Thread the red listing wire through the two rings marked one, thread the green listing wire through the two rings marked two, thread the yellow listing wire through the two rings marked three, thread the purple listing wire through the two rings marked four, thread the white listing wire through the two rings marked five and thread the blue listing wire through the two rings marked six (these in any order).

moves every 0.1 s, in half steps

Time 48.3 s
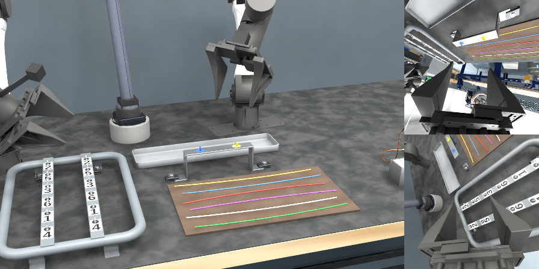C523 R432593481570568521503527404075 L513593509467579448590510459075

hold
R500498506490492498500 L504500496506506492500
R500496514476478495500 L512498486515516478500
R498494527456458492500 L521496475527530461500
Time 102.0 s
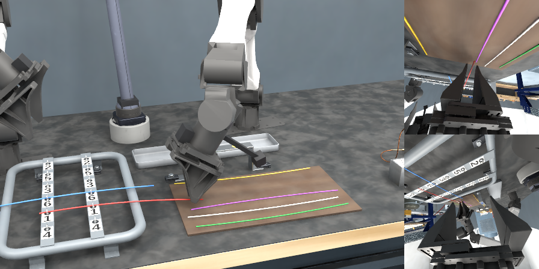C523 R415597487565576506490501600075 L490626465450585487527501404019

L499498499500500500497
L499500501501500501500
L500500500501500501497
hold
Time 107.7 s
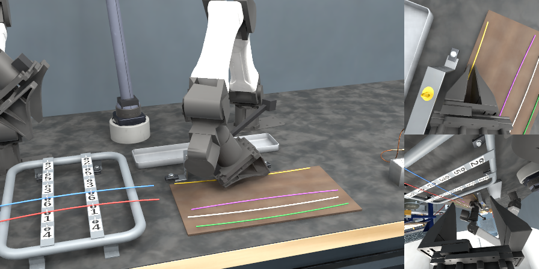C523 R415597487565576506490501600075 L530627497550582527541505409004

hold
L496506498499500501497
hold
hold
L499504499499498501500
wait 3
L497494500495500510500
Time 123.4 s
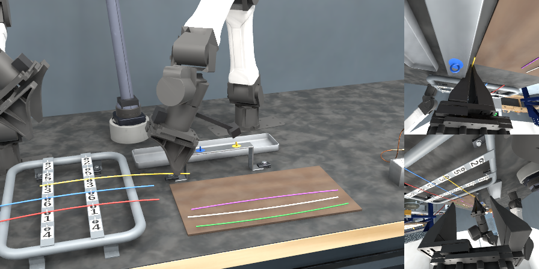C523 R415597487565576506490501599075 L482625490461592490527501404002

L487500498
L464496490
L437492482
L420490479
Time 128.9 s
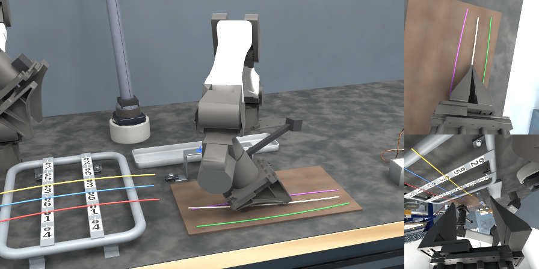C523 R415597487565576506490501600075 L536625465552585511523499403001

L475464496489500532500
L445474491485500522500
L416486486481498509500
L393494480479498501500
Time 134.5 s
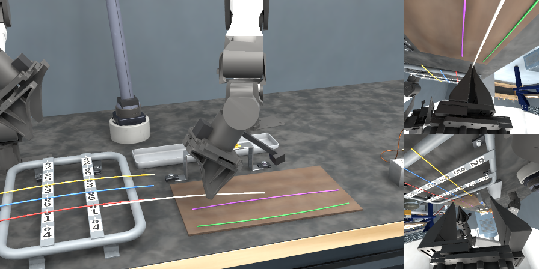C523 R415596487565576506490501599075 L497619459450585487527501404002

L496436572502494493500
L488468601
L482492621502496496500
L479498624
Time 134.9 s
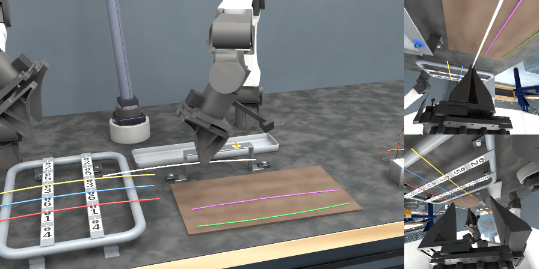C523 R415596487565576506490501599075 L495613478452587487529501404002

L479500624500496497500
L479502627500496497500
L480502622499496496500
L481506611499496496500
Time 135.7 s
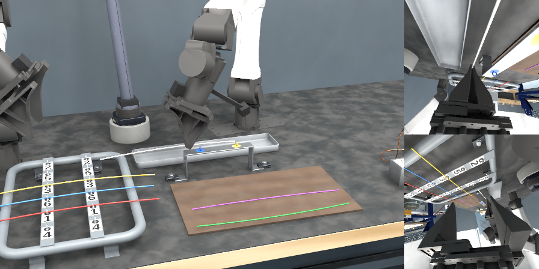C523 R415596487565576506490501599075 L488619508455588485532500405002

L496526493
L499514496
hold
hold
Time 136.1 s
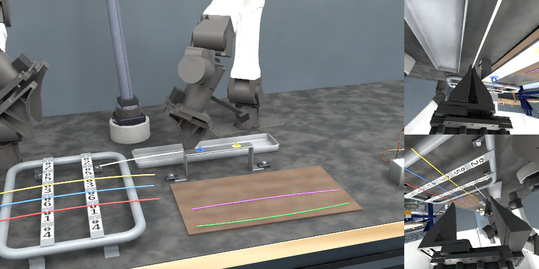C523 R415596487565576506490501599075 L487622508455588485532500405002

L489500494
L475498491
L472498488
L475500488
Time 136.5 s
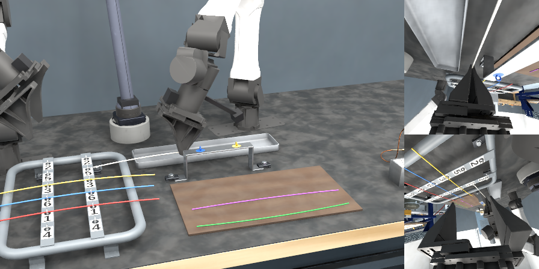C523 R415596487565576506490501599075 L483622507455588486532501405002

L476500489
L476500489
L475500488497498500500
L474502486
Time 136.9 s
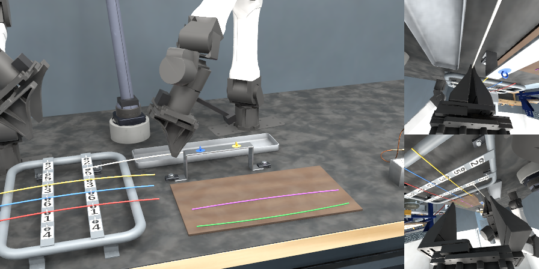C523 R415596487565576506490501599075 L479622505455588485532500405002

L479500489
L489500494
hold
hold
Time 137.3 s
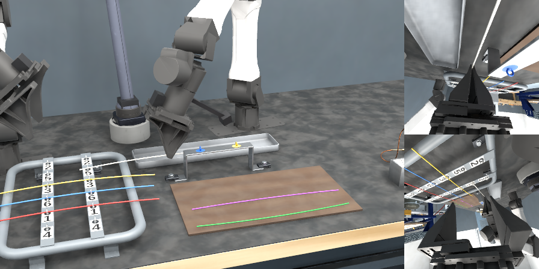C523 R415596487565576506490501599075 L477622505455588485532500405002

L488500484499504501500
L474502475498510504500
L460502475500510506500
L453502479500508506500
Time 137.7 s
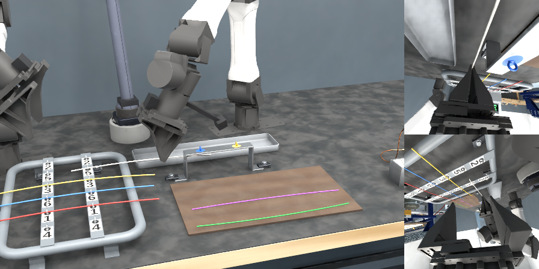C523 R415596487565576506490501599075 L472622501453587487528501404002

L454500486
L461498490
L475498494
L487498495499498501500
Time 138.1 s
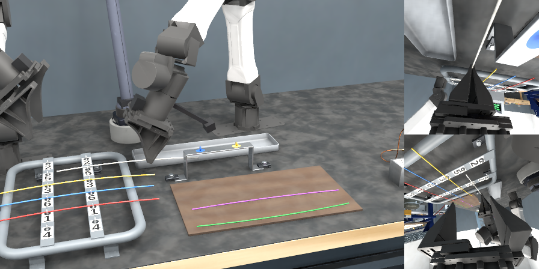C523 R415596487565576506490501599075 L466622500452587488526501404002

hold
hold
hold
L490502495
L482502492
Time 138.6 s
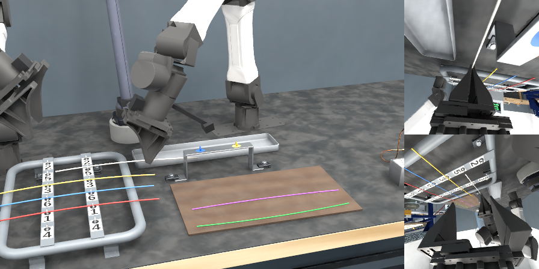C523 R415596487565576506490501599075 L465622499451586487527501404002

L476502489
L473500489
L472500488
L471500489
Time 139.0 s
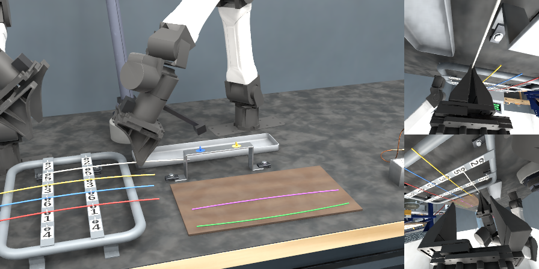C523 R415596487565576506490501599075 L461623498451586487527501404002

L479500492
hold
hold
hold
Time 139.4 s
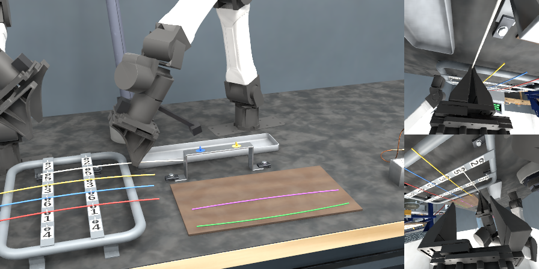C523 R415596487565576506490501599075 L459623497451586487527501404002

L499500496497498500529
hold
hold
hold
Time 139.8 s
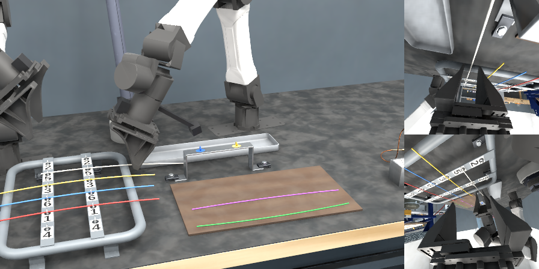C523 R415596487565576506490501599075 L459623497451586486527500404031

L520500503502500496500
L558502515503500489500
L591508524505500485500
L608516530505500485500
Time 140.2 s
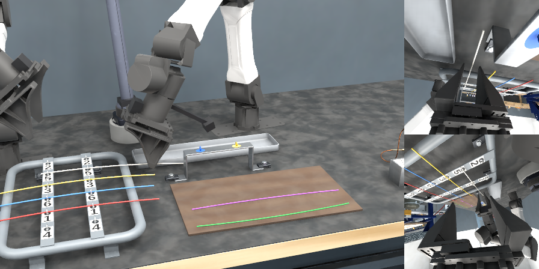C523 R415596487565576506490501599075 L470624500457590488527500404031

L594516527503500489500
L566512521502500493500
L536506510500500497497
hold
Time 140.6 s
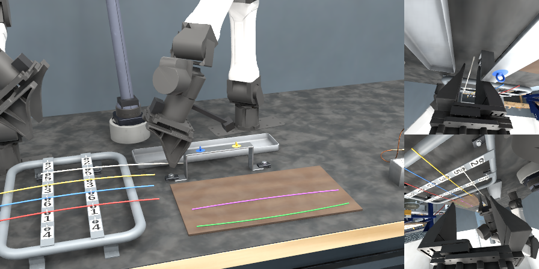C523 R415596487565576506490501599075 L479625502457589488526499403027

L522506512504498493497
hold
L521508513506496489497
hold
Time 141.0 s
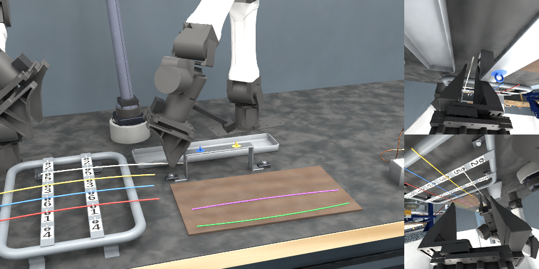C523 R415596487565576506490501599075 L479625502456589488526499403021

L521508513506496489497
hold
L521508516507496490497
hold
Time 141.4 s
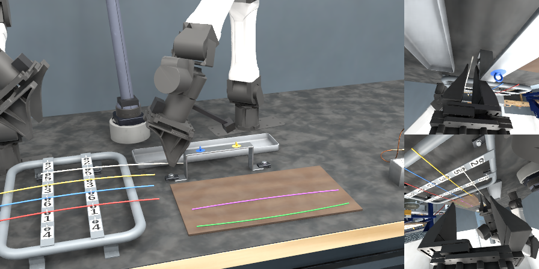C523 R415596487565576506490501599075 L479625501457589487526498403016

L521508516507496490497
hold
L521508516507496490497
hold
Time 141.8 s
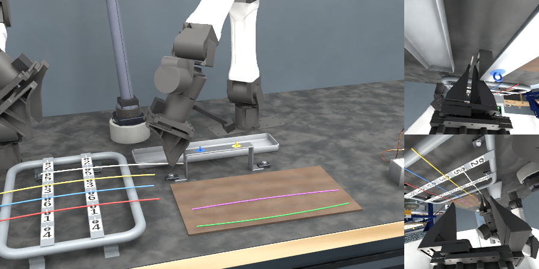C523 R415596487565576506490501599075 L479625501457589487526498403009

L521508519507496490497
hold
L521508519510496490497
hold
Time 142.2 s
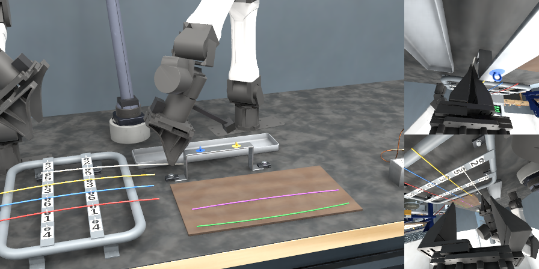C523 R415596487565576506490501599075 L479625501457589486526498403001

L509506516
L487502509507496490500
L456498500
L427492486503498494508
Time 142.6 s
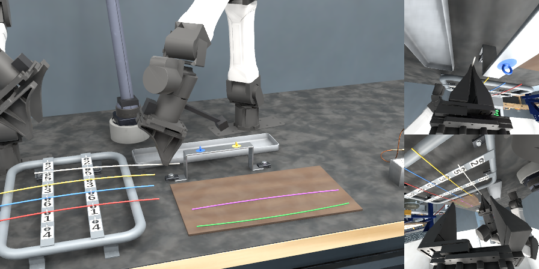C523 R415596487565576506490501599075 L473624500459591488527499404002

L417492482
L428494485
L452498493
L477500499
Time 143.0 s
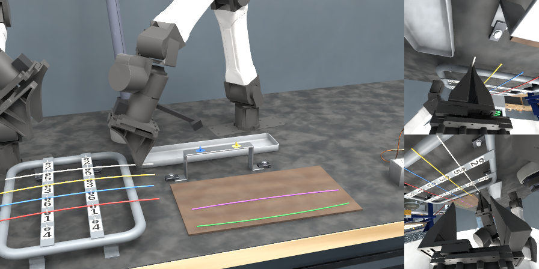C523 R415596487565576506490501599075 L461623497460591488527499404002

hold
hold
hold
L504502502501498499511
hold
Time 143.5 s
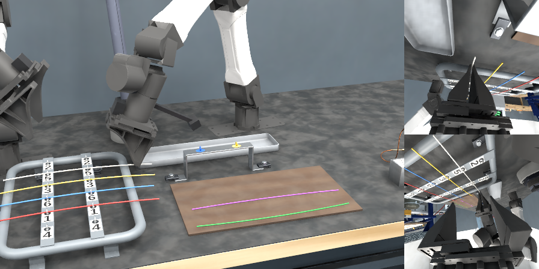C523 R415596487565576506490501599075 L460623497460591488527499404004

hold
hold
L510490502503498494500
L520468501505498487500
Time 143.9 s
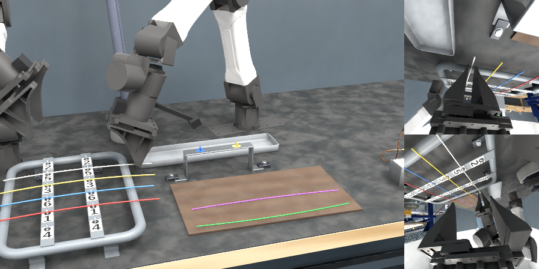C523 R415596487565576506490501599075 L461621498461592489527500404013

L540460490505500479500
L567472472505500470500
L593490456507498463500
L606500447507498461500
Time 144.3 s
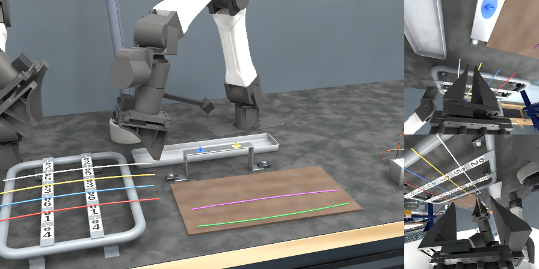C523 R415596487565576506490501599075 L474617492480598492528498404013

L614504443507498458500
L617506440508498456500
L618508442507498455500
L615506441508500456500
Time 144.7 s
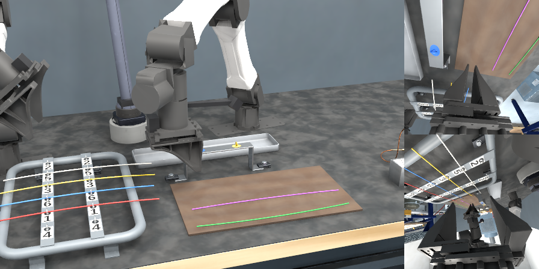C523 R415596487565576506490501599075 L495618481507600496528494404013

L615504441508500456500
L615502439508498456500
L615500439508498456500
L614500437508498456500
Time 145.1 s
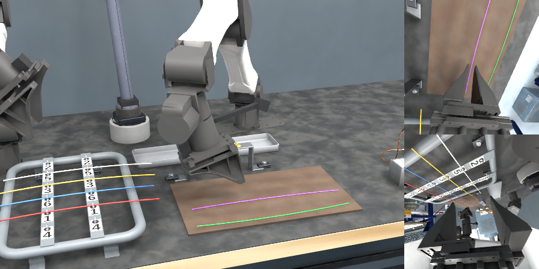C523 R415596487565576506490501599075 L516618470534594501528491404013

L612506441508500459500
L609514444510500461500
L596524454511500468500
L575532466512500478500
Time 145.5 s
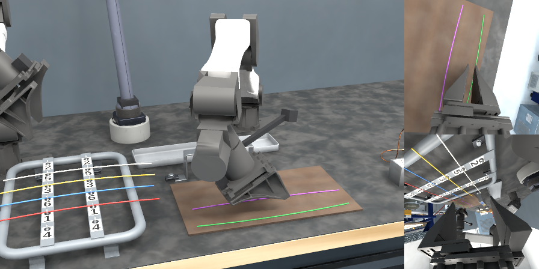C523 R415596487565576506490501599075 L535621460554584507526491404013

L550528478512500486500
L526518490
hold
hold
hold
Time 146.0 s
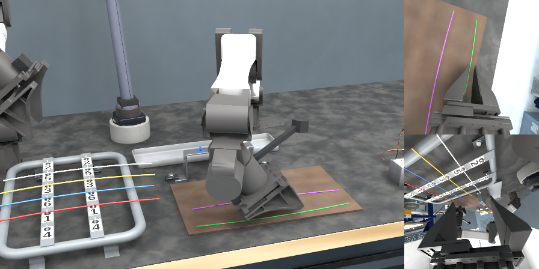C523 R415596487565576506490501599075 L540624458557581510526493404013

L500514500504500499500
L500526500508502500500
L501524501
L499514501
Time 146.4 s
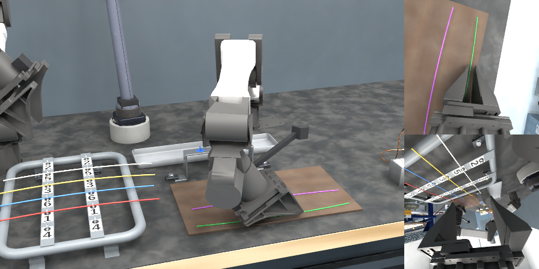C523 R415596487565576506490501599075 L540627458557581512526496404013

L499508501503500500500
hold
L499506501501500501497
hold
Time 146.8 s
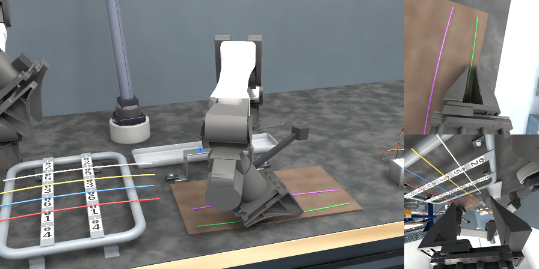C523 R415596487565576506490501599075 L540627458558581513526497403011

hold
L497508500500500503497
hold
L496508498500498503497
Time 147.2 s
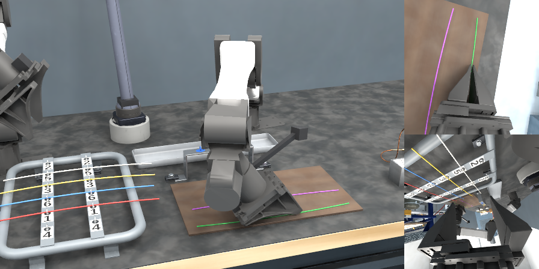C523 R415596487565576506490501599075 L540627458559580513525497403004

hold
hold
hold
L497494500497500514500
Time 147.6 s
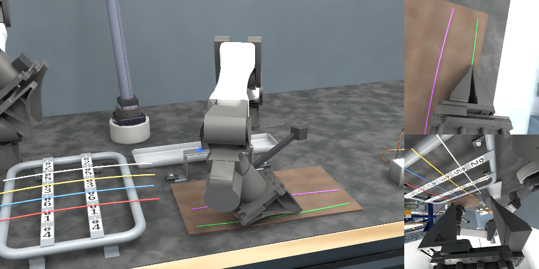C523 R415596487565576506490501599075 L540627458559580513526497403000

L496480501495500524500
L484468501491500531500
L469464502486500529500
L438472501484500518500
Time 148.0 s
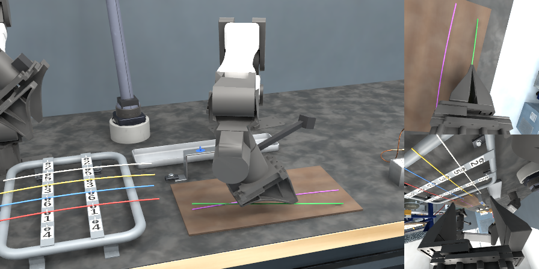C523 R415596487565576506490501599075 L536621458544589508526495404000

L408484501483500508500
L384494502480500502500
L378494505477500499500
L378494505479500498500
